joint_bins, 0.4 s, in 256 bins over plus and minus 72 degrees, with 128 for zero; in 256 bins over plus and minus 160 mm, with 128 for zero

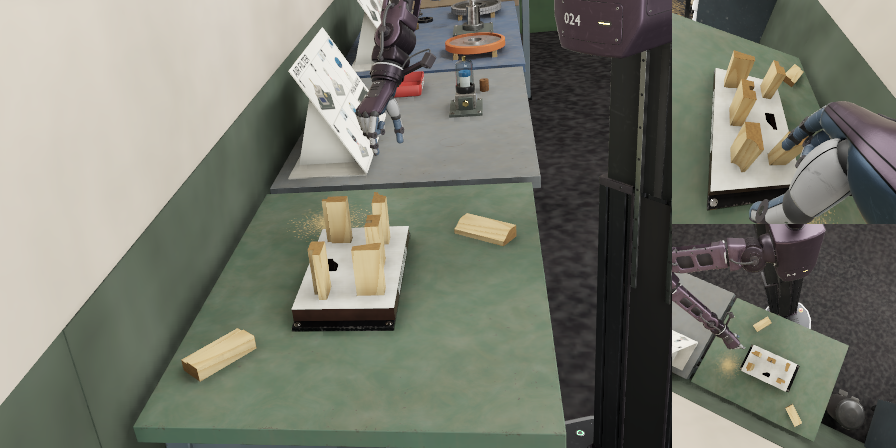R joints 29 105 -83 124 -12 -3 98, 277 -344 1043, -4 18 -98, 97 25 1, 37, tips 13 5 105, 13 73 106, 5 36 62, -8 34 55, -18 33 50. Torso joints 868. Base. Camera 1040 832 1565, -43 -79 -44, -85 52 -12

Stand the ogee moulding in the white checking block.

93 115 167 116 80 170 129 126 128 128 128 128 128 128 128 128 128 128 128 128 128 128 128 128 128 128 128
